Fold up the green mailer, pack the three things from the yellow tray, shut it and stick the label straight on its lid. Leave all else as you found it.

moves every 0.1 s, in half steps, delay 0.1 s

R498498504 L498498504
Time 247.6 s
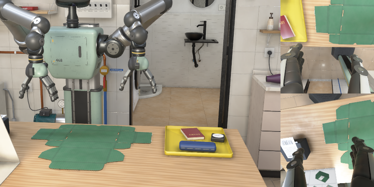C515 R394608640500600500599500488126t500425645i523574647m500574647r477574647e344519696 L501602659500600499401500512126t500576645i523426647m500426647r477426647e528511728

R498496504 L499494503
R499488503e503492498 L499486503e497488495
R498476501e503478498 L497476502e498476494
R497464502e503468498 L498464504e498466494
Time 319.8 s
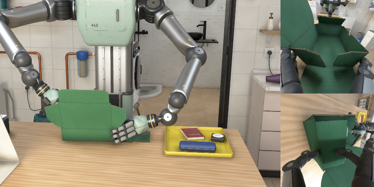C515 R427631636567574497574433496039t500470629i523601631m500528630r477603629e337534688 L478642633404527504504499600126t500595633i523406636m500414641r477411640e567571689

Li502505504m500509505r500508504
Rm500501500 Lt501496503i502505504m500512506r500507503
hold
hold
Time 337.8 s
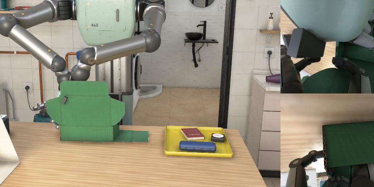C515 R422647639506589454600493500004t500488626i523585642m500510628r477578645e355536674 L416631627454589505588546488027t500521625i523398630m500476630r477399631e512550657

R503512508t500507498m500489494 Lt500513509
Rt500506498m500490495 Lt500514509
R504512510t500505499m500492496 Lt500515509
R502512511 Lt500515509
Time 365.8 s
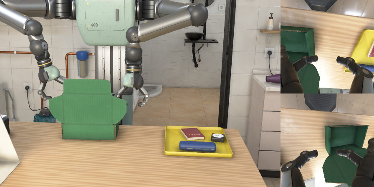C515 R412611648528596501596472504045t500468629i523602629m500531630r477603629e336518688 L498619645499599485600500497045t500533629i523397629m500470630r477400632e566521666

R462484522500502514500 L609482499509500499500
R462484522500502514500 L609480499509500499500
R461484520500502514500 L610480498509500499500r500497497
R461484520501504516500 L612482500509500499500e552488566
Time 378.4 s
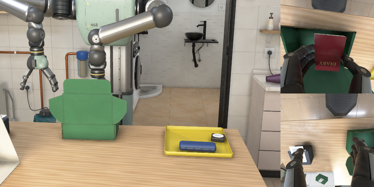C515 R390603658500600500600500498126t500424645i523574646m500574646r477574646e332505695 L458623641500600500600500498070t500547645i523460647m500460647r477460647e524523652

L500560488
L501562494e482532502
L501558502
L502550503
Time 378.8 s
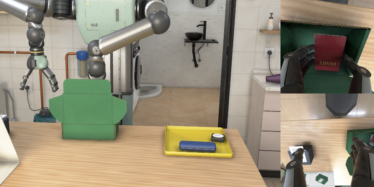C515 R390603658500600500600500498126t500424645i523574646m500574646r477574646e332505695 L457636639500600501600500498070t500547645i523460647m500460647r477460647e521530653

L502540503
L502528503
L502512503
hold
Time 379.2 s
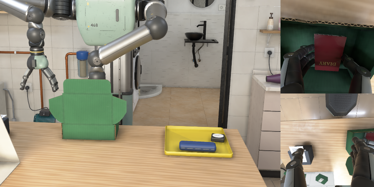C515 R390603658500600500600500498126t500424645i523574646m500574646r477574646e332505695 L457645639500600500600500498070t500547645i523460647m500460647r477460647e519535653

hold
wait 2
L503498501t500484499i500508499m500508499r500508499
Lt500495500i500503500m500503500r500503500
L501498502t500501500i500499500m500499500r500499500
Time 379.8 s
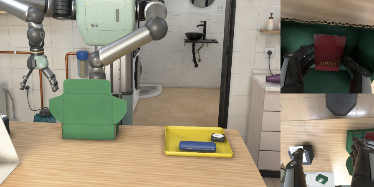C515 R390603658500600500600500498126t500424645i523574646m500574646r477574646e332505695 L457646639500600500600500498070t500547645i523460647m500460647r477459647e519536653

hold
Li500499500m500499500r500499500
Lt500501500i500499500m500499500r500499500
Lt500503500i500497500m500497500r500497500
Lt500507500i500491500m500491500r500491500
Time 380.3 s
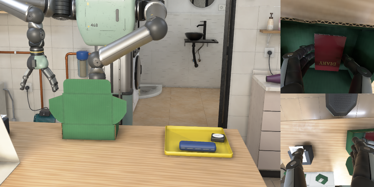C515 R390603658500600500600500498126t500424645i523574646m500574646r477574646e332505695 L457646639500600500600500498074t500549645i523458647m500458647r477458647e519536653

hold
Lt500503500
Lt500499500
hold
hold
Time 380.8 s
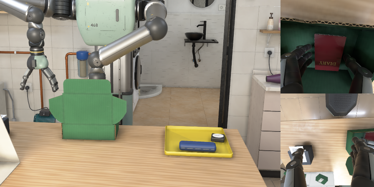C515 R390603658500600500600500498126t500424645i523574646m500574646r477574646e332505695 L457645639500600500600500498086t500553645i523449647m500449647r477449647e519536653

hold
L504490502
L502452503
L503412505
L509394506e522434493
L520398509
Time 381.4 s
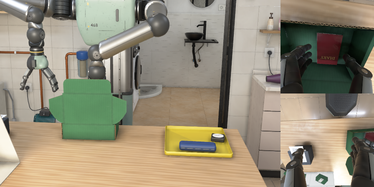C515 R390603658500600500600500498126t500424645i523574646m500574646r477574646e332505695 L457636639499600500600501498086t500553645i523449647m500449647r477449647e522530653

L550422511
L582452514
L601474516502500499500
L607486515
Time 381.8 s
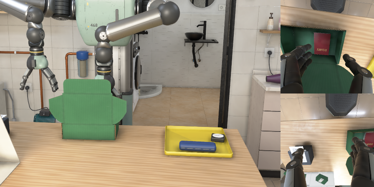C515 R390603658500600500600500498126t500424645i523574646m500574646r477574646e332505695 L467619641500600500600500498086t500553645i523449647m500449647r477449647e534519653

L608492516e591486532
L606492518e596484538
L607492515e591492546
L606494510500502500500e587492551
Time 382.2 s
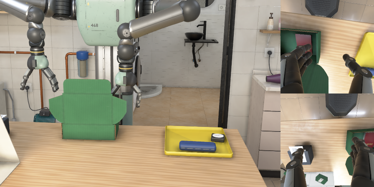C515 R390603658500600500600500498126t500424645i523574646m500574646r477574646e332505695 L490616644500600500600500498086t500553645i523449647m500449647r477449647e556516660

L604498503500518500500
L599504496500536500500
L597510488500550500500
L592508481499556498500
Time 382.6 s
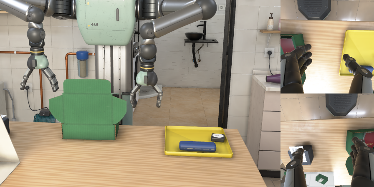C515 R390603658500600500600500498126t500424645i523574646m500574646r477574646e332505694 L513616645499600500599501484086t500553645i523449647m500449647r477449647e574515672

L590510478499560498500
L589512479500560500500
L589512479500560500500
L591512480499562498500e523492528
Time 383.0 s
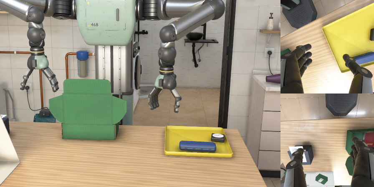C515 R390603658500600500600500498126t500424645i523574646m500574646r477574646e332505694 L533619640499600500583501444086t500553645i523449647m500449647r477449647e584516682

L592510477497562499500
L592510477498562501500
L590512478500562500500
L589512479499560498500e511512514
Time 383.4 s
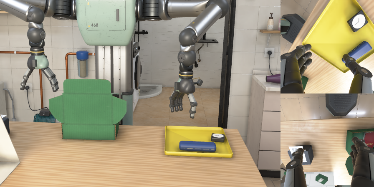C515 R390603658500600500600500498126t500424645i523574646m500574646r477574646e332505695 L553622635499600500549501413086t500553645i523449647m500449647r477449647e589515689

L590512478499560498500e509514511
L590512478499562498500
L588510477498562501500e498510497
L582508480498556501500e497514495
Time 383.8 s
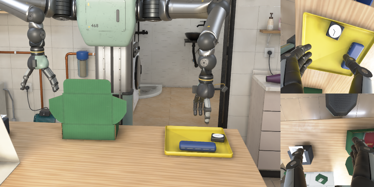C515 R390603658500600500600500498126t500424645i523574646m500574646r477574646e332506695 L573625630500600501505501400086t500553645i523449647m500449647r477449647e591517692

L551506491499534498500e497508492
L515500498499512498500
L498496501
hold
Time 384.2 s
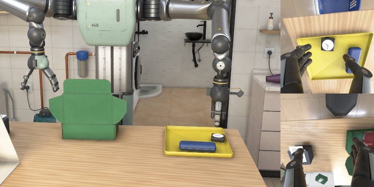C515 R391603658500600500600500498126t500424645i523574646m500574646r477574646e332505695 L585627627499600501478500402086t500553645i523449647m500449647r477449647e591519691

hold
hold
L497498502
hold
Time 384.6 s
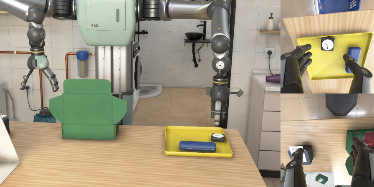C515 R390603658500600500600500498126t500424645i523574646m500574646r477574646e332505695 L585627627500600500478500402086t500553645i523449647m500449647r477449647e591519692

hold
hold
L493536504t500495500i500503500m500503500r500503500
L492570505499498498500i500501500m500501500r500501500
L493570504t500486500i500506500m500506500r500506500
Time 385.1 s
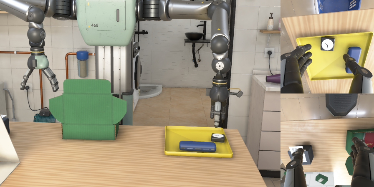C515 R390603658500600500600500498126t500424645i523574646m500574646r477574646e332505695 L584629627500600500478500402085t500553645i523450647m500449647r477449647e591520691

L497548502t500498500i500502500m500502500r500502500
L499536503t500496500i500503500m500503500r500503500
L499534506t500489499i500508500m500508500r500508500
L498520504t500503500i500501500m500501500r500501500
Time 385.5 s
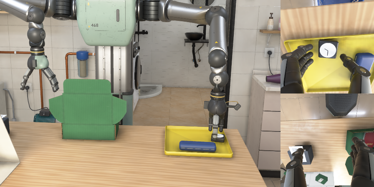C515 R390603658500600500600500498126t500424645i523574646m500574646r477574646e332505695 L584642627500600500479500402075t500546645i523453647m500453647r477453647e588526687

Li500498500m500498500r500499500
Lm500496500
hold
hold
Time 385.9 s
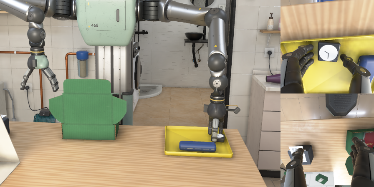C515 R390603658500600500600500498126t500424645i523574646m500574646r477574646e332505695 L584645627500600500479500402075t500547645i523454647m500454647r477454647e587527687

hold
Lt500496500i500503500m500503500r500503500
Lt500495500i500505500m500505500r500505500
hold
Lt500496500i500505500m500505500r500505500
Lt500496500i500505500m500505500r500505500
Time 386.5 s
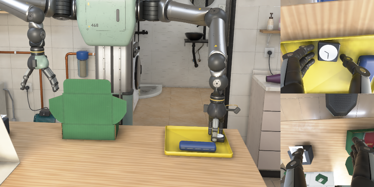C515 R390603658500600500600500498126t500424645i523574646m500574646r477574646e332505695 L584645627500600500479500402069t500544645i523457647m500458647r477458647e587527687

Lt500496500i500505500m500505500r500505500
Lt500495500i500505500m500505500r500505500
Lt500495500i500505500m500505500r500505500
Lt500495500i500505500m500505500r500505500
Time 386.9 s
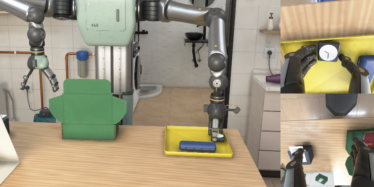C515 R390603658500600500600500498126t500424645i523574646m500574646r477574646e332505695 L584645627500600500479500402059t500540645i523463647m500463647r477463647e587527687

Lt500495500i500505500m500505500r500505500
Lt500495500i500505500m500505500r500505500
Lt500500499i500501500m500500499r500505500
Lt500501500r500506500
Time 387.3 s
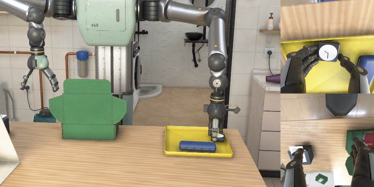C515 R390603658500600500600500498126t500424645i523574646m500574646r477574646e332505695 L584645627500600500479500402053t500537645i523467647m500466647r477469647e587527687

Lr500506500
Lr500506500
Lm500500501r500506500
Lr500506500
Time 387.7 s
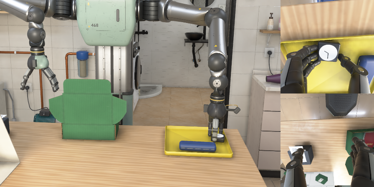C515 R390603658500600500600500498126t500424645i523574646m500574646r477574646e332505695 L584645627500600500479500402055t500538645i523466647m500466646r477475647e587527687

Lr500506500
Lr500506500
Lr500506500
Lr500506500
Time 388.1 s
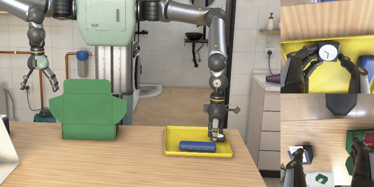C515 R390603658500600500600500498126t500424645i523574646m500574646r477574646e332505695 L584645627500600500479500402055t500538645i523466647m500465647r477482647e587527687

Lr500506500
Lr500506500
Lr500506500
Lr500506500
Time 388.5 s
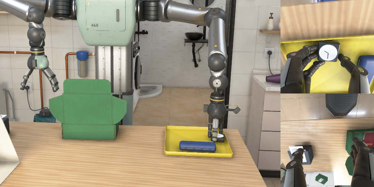C515 R390603658500600500600500498126t500424645i523574646m500574646r477574646e332505695 L584645627500600500479500402055t500538645i523466647m500465647r477489647e587527687

Lr500506500
Lt500493499i500504499m500504499r500503498
Lt500486498i500508499m500508499r500505497
Lt500480496i500511498m500511498r500506496
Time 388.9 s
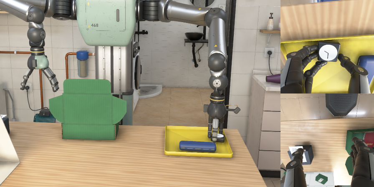C515 R390603658500600500600500498126t500424645i523574646m500574646r477574646e332505695 L584645627500600500479500402053t500537645i523467647m500466647r477495646e587527687

hold
Lt500482495i500513497m500513497r500505498
hold
hold
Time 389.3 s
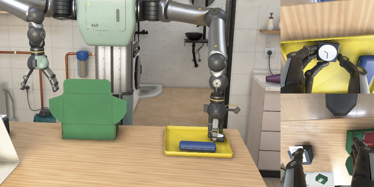C515 R390603658500600500600500498126t500424645i523574646m500574646r477574646e332505695 L584645627500600500479500402051t500534645i523467647m500466647r477501643e587527687

Lt500483496
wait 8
L499480503
L499448503
L498426501
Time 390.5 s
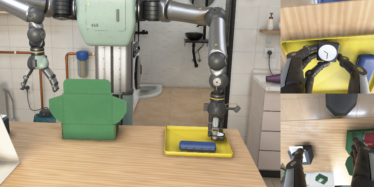C515 R390603658500600500600500498126t500424645i523574646m500574646r477574646e332505695 L584642627500600500479500402051t500534645i523467647m500466647r477502643e588526687

L498420501
L489422505
Re503500498 L473426510500498500500e508468512
L446442516500496500500
